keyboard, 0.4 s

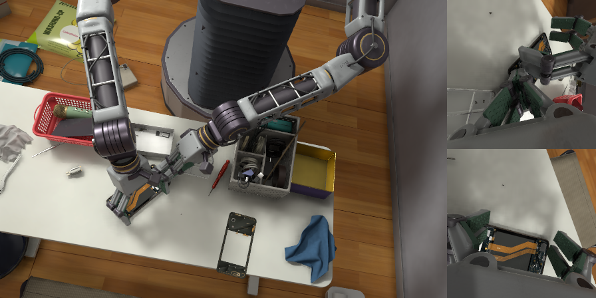R -58 965 304, 25 91 -33, -71 -6 -70, 112. L -8 961 393, -64 70 -32, -63 -71 -31, 0. Camera 984, 13 89 44, 99 -15 0

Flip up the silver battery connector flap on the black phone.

R> a4 f1 s4 x1 L> f1
